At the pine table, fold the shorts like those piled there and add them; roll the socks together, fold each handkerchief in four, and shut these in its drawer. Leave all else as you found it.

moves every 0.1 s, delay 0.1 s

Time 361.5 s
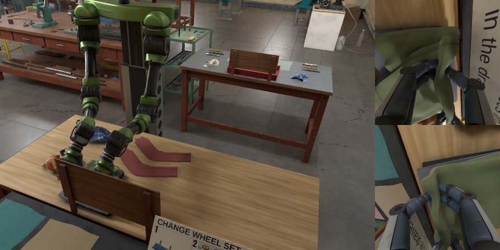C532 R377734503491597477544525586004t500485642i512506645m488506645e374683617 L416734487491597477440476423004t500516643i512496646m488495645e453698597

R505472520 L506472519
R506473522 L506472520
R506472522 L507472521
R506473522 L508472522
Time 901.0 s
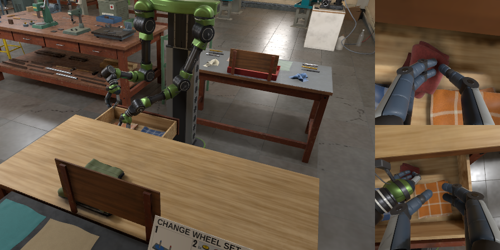C532 R378742694483590459407499537018t500481645i512517646m488517647e428718782 L398782663479582446407500536003t500511646i512490647m488491646e499710726

L511500496
L510500496
L508500497
L506500499
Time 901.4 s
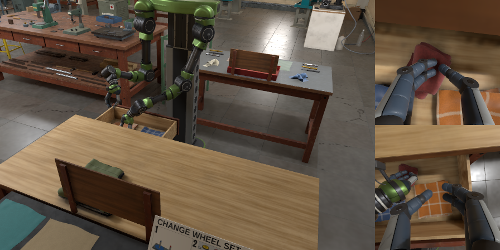C532 R378742694483590459407499537018t500481645i512517646m488517647e428718782 L401783661479582446407500536003t500511646i512490647m488491646e501711726

hold
Lm500499501
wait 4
L502499500
L504499499
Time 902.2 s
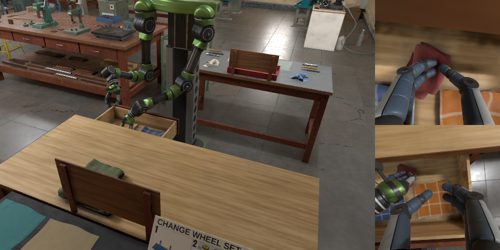C532 R378742694483590459407499537018t500481645i512517646m488517647e428718782 L402783661479582446407500536003t500511646i512490647m488490647e502712726

L506500499
L506500498
L507500498
L507499498
